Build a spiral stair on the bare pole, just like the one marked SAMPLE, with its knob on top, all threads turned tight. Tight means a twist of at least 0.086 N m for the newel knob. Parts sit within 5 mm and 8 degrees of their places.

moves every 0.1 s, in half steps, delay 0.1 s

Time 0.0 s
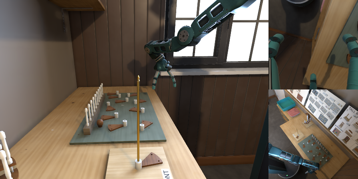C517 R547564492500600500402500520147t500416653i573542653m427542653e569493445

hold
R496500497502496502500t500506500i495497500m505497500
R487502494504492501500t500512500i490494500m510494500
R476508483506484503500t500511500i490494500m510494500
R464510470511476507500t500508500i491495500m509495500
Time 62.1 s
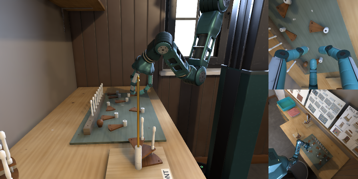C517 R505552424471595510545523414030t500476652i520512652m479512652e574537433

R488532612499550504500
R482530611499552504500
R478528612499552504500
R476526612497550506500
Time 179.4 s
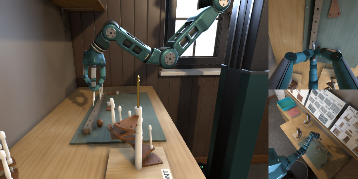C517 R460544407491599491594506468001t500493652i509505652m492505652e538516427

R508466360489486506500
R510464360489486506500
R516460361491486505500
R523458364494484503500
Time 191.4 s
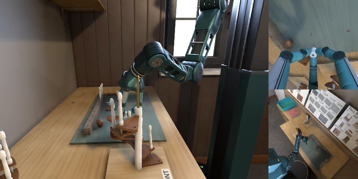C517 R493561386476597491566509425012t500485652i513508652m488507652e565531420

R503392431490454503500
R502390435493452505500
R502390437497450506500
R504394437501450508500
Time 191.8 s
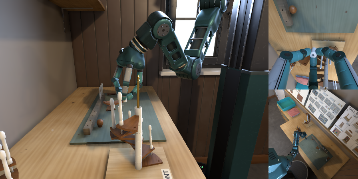C517 R494538371479595477586507450012t500485652i513508652m488507652e559525412

R506400437503448508500
R510410434507446505500
R513424432511446505500
R519442429512448502500
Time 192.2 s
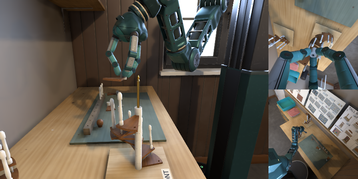C517 R496517357484595473598513487012t500485652i513508652m488507652e552514402

R525458430514452500500
R530478436514458496500
R529496444511466494500
R521510463508478497500
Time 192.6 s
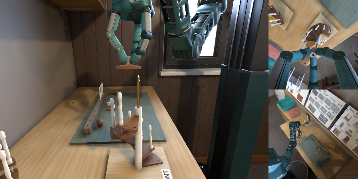C517 R501507342493598479596512524012t500485652i513508652m488507652e550503392

R516514480504488498500
R507512493
hold
hold
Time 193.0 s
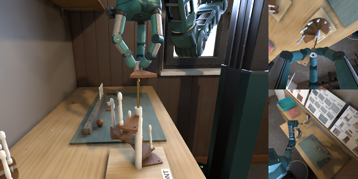C517 R505510337497599483593508535012t500485652i513508652m488507652e551501390

hold
R502506500500500502500t500507496i490493494m510494494
R502514498t500506497i492494495m508495496
R502522498502500502500t500505498i493495496m507496497
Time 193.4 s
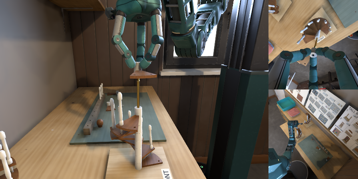C517 R505510337497598483593509535012t500485652i513508652m488507652e551501390

R500522500t500504498i494495496m506497497
R500516500i494495497
Ri495496497m505497497
Rt500504498i495496497
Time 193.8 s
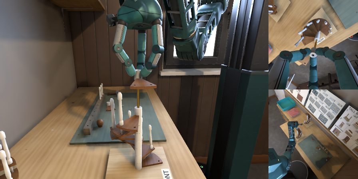C517 R505514336496599484593509535013t500484652i513508652m488507652e553504391

Ri495496497
R500500500t500503499i495496498m504497498
R500512500i496496498
R500528500i496496498
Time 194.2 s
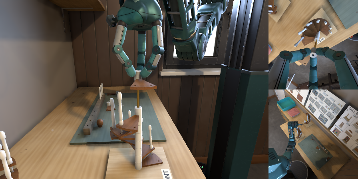C517 R505515336496599484593509535013t500484652i514508652m488507652e553504391

R500550500498502500500i496496497
R500564502496502499500i495496497
R500558500i495496497
R500540500i496496497m504498498
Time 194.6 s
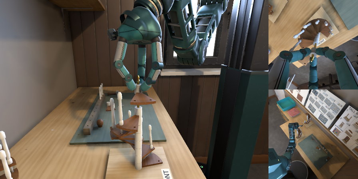C517 R505524337496598483594509534013t500484652i514508652m488507652e555509394

R500526500i496496497
R500520500i496496497
Ri496496498
Ri496496498
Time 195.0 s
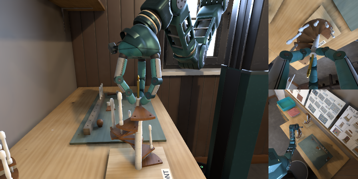C517 R505531337497598482594509534013t500484652i514508652m488507652e556512397

Ri496496498
Ri496496498
Rt500504498i496495498
Rt500502499i498497499m502499499
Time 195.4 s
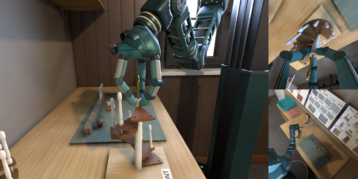C517 R505531337497598482594509534013t500484652i514508652m488507652e556513397

Rt500501500i500499500m501500500
Rt500499500i501500500m499500500
Rt500498500i501501500m499501500
Rt500497500i502501500m498501500
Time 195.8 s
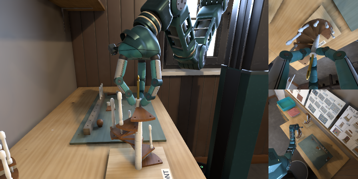C517 R505531337497598482594509534015t500484652i515508652m487507653e556513397

Rt500497500i503501500m497502500
Rt500495500i505503500m493504500
hold
Rt500497500
